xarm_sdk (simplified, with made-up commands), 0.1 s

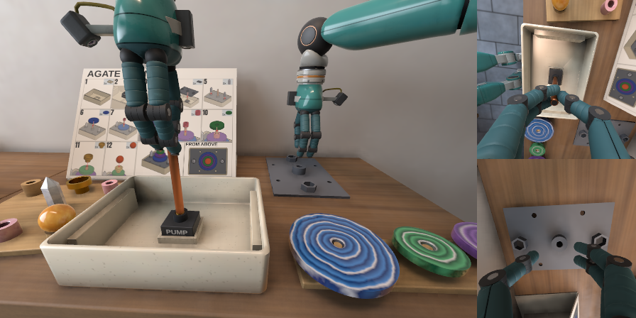R 612 -238 75, 1 0 -100, -98 21 -1, 54, tips 0 -36 145, 12 35 146, -12 35 146. L 432 41 151, 0 0 -100, 99 -13 0, 0, tips 0 9 145, 12 -3 144, -12 -12 147. Base. Head -9 21. Camera 195 -14 209, 93 -14 -35, -15 -99 0
right.set_servo_cartesian([612.5, -238.1, 75.1, -179.3, 0.2, -101.9])
right.set_gripper_position(362)
right.move_thumb(0.0, -36.1, 145.0)
right.move_index(11.5, 34.7, 146.4)
right.move_middle(-11.5, 34.7, 146.4)
left.set_servo_cartesian([431.8, 41.3, 150.8, 179.8, 0.2, 82.5])
left.set_gripper_position(0)
left.move_thumb(0.0, 9.1, 145.0)
left.move_index(11.5, -2.7, 144.0)
left.move_middle(-11.5, -12.0, 146.9)
base.move(0.0, 0.0, 0.0)
head.move(-8.5, 20.5)

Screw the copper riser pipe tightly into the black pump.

right.set_servo_cartesian([612.2, -238.1, 75.2, -179.3, 0.2, -101.9])
right.move_thumb(0.0, -35.8, 145.0)
right.move_index(11.5, 35.0, 146.4)
right.move_middle(-11.5, 35.1, 146.4)
left.set_servo_cartesian([433.6, 40.1, 150.9, 179.8, -0.3, 56.0])
left.move_thumb(0.0, 1.9, 141.8)
left.move_index(11.5, -2.5, 143.7)
left.move_middle(-11.5, -2.8, 143.5)
